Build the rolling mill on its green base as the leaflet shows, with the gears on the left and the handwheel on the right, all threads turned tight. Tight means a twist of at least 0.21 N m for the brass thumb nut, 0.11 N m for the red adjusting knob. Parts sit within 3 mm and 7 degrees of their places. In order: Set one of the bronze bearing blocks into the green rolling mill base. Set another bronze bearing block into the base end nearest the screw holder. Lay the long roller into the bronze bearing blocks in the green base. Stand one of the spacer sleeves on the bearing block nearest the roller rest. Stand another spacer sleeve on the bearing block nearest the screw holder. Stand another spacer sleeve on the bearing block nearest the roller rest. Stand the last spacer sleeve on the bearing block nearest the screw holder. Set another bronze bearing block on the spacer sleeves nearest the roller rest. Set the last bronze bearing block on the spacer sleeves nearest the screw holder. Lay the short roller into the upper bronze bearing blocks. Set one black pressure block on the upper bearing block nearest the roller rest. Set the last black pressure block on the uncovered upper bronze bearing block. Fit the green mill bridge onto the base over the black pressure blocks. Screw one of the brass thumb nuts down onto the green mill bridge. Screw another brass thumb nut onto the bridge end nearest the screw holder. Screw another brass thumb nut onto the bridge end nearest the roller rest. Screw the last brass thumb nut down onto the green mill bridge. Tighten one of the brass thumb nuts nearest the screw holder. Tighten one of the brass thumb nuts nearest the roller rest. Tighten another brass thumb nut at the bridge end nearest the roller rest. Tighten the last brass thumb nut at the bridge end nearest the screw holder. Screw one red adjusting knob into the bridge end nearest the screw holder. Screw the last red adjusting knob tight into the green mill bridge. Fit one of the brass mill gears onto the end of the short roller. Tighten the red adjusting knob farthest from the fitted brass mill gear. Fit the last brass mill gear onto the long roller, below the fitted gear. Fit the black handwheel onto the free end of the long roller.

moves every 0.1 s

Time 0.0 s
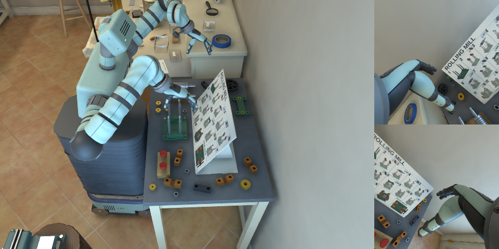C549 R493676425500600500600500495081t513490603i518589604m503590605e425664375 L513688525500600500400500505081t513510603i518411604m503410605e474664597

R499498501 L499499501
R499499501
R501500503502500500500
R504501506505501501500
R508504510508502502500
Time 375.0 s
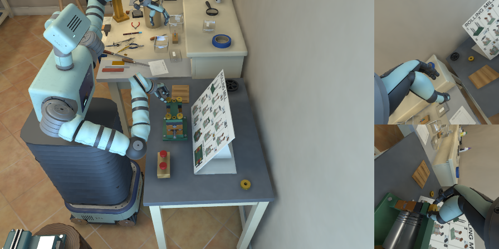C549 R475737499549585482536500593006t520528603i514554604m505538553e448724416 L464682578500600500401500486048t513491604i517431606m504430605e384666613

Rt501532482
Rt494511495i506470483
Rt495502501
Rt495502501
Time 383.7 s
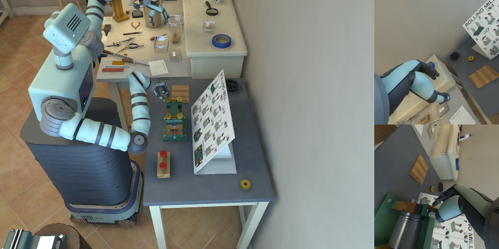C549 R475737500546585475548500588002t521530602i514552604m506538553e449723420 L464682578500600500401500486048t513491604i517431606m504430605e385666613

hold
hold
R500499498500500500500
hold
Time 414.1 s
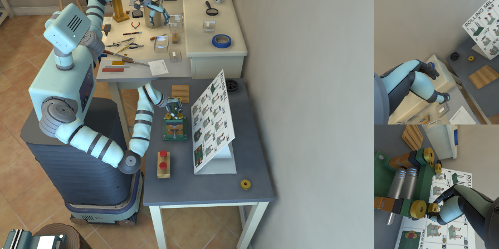C549 R490737472541585466564500577012t512523604i513556605m505537553e444726402 L465682578500600500401500486048t513491604i517431606m504430605e384666613

R499498499500503500500
hold
hold
R499499498
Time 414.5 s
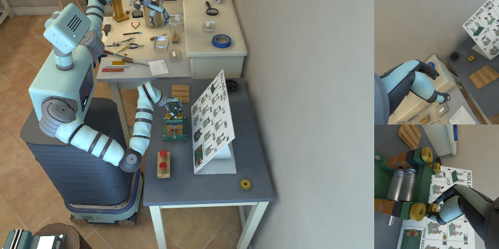C549 R490737472540585465566500575011t514523604i513555605m505537553e444726403 L465682578500600500401500486048t513491604i517431606m504430605e384666613

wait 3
Rt503529488i505469485
Rt501513497i502486496
Rt500499500i500501500
Rt500499500
Rt500499500i500501500
Rt500498500i500501500
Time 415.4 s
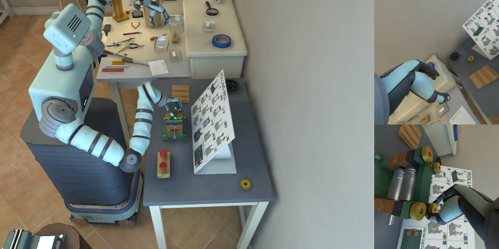C549 R490737472540585465566500575014t514521604i513558605m505537553e444726403 L465682578500600500401500486048t513491604i517431606m504430605e384666613

Rt500495500i500503500
Rt499492500i499506500m500499504
Rt499495500i499506500m500499506
Ri499502500m500499506
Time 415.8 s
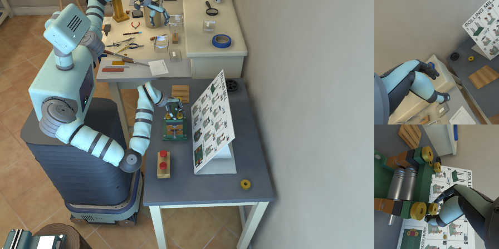C549 R490737472540585465566500575023t513515604i513564605m505536558e444726403 L465682578500600500401500486048t513491604i517431606m504430605e384666613

R499498500m500500505
Ri500499500
Rm500500502
hold
hold
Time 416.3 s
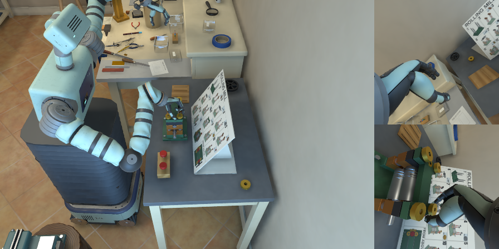C549 R490737472540585465566500575023t513514604i512564605m505536562e444726403 L465682578500600500401500486048t513491604i517431606m504430605e384666613

R498499497500485500500
R498499495500469500500
R498499493500463500500
R498498494501463500500
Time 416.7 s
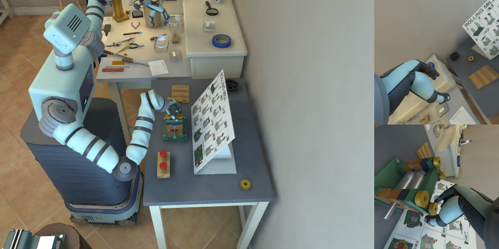C549 R490737471550585481534501594023t513514604i513564605m505536562e441725393 L465682578500600500401500486048t513491604i517431606m504430605e384666613

R499498495501463500500e490499481
R499498496501465500500
R499498498501479500500
R500498499500493500500
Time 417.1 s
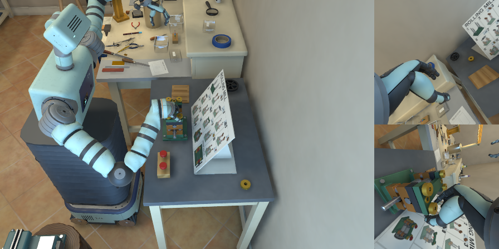C549 R490737471552585506488500599023t513514604i513564605m505536562e438724386 L465682578500600500401500486048t513491604i517431606m504430605e384666613

hold
hold
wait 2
R498499499
hold
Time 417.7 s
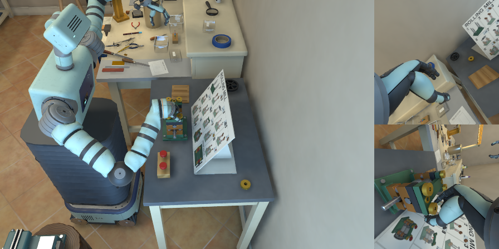C549 R490737471552585506488500599023t513514604i513564605m505536562e438724387 L465682578500600500401500486048t513491604i517431606m504430605e384666613

R499499499
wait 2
Rt500502501i500497500
Rt500504501i500495500
Rt500505500i500495500
Rt500505500i500494500
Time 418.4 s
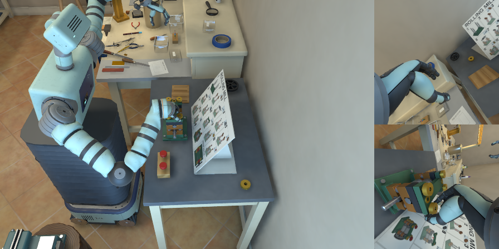C549 R490737471552585506488500599019t513517605i512561606m505536562e438724387 L465682578500600500401500486048t513491604i517431606m504430605e384666613

Rt499505500i500499500
hold
Rt500505500
Rt500505500
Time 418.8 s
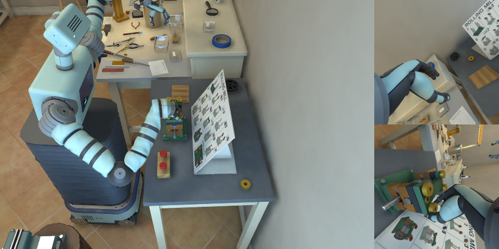C549 R490737471552585506488500599014t512522605i512560606m505536562e438724387 L465682578500600500401500486048t513491604i517431606m504430605e384666613

Rt500501500i500498500
Rt501513496i502483496m500500499
Rt503527488i505469488m500500498
Rt505536481i507462480m500500497
Rm500500497
Rt505536481i508462480m500500497
Rt504536481m500500497
hold
Rm500500497
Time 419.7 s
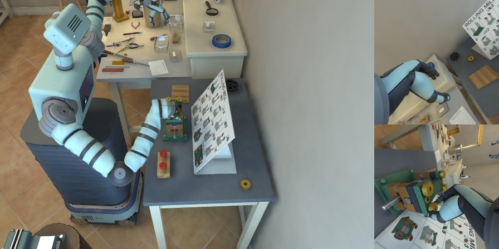C549 R490737471552585506488500599009t513525604i512558605m506536556e438724387 L465682578500600500401500486048t513491604i517431606m504430605e384666613

R498499499500501500500
R498499500500508500500
R499498501500515499500
R499498502501517499500m500501499
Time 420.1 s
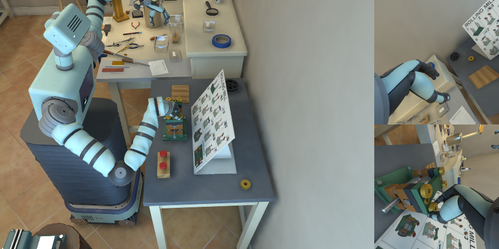C549 R490737471553585500500500600009t512525604i512558605m506536554e438724387 L465682578500600500401500486048t513491604i517431606m504430605e384666613

R499498502501518500500
R499498501500519500500
R500498501500517500500
R500498500500511500500
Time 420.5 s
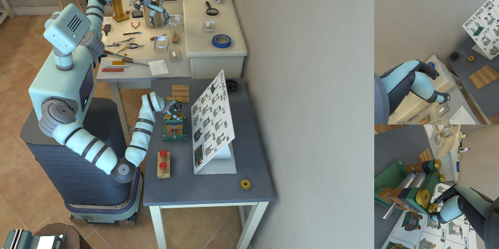C549 R490737471551585486528499596010t509524604i513556605m506537553e440724390 L465682578500600500401500486048t513491604i517431606m504430605e384666613

Rt509538480i506465481m500501499
hold
hold
R499498500499508500500
R499498500499515500500t510538479e505503513
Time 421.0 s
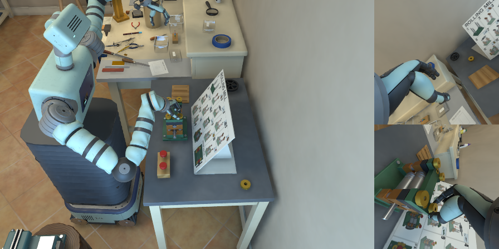C549 R490737471550585483534499594011t509524604i514556605m505538552e441724392 L465682578500600500401500486048t513491604i517431606m504430605e384666613

R499498500499511499500
R499498499
R499498498500501500500
hold
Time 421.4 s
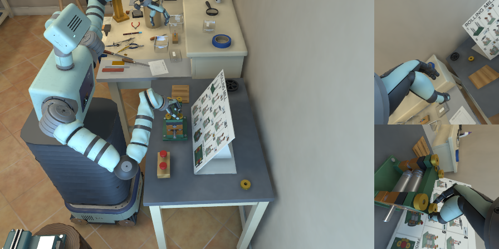C549 R490737472548585478542499591011t509523604i515556605m505538552e441725394 L465682578500600500401500486048t513491604i517431606m504430605e384666613

R499498498499502500500t512539479i505466482
R499498499499509500500
R500498500499514500500
R499498499499511500500
